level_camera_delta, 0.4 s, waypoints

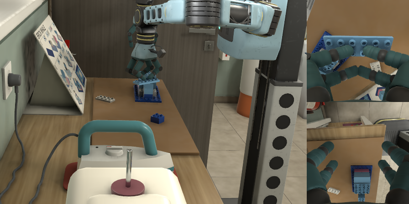R -26 350 1829, 0 100 0, 100 0 7, 77, tips 19 -46 131, 19 47 131, -19 46 131, -19 -45 131. L -11 407 1456, -1 100 0, -72 -1 -69, 12, tips 19 14 109, 19 -14 109, -19 -5 108, -19 6 108. Base. Camera 506, 2 31 95, 100 -6 0

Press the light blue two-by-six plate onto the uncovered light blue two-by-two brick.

R500500501500500500499t500500500i500500500m500500500r500500500 L520504590500574499488t500496497i500507495m500506496r500495496 B500500500
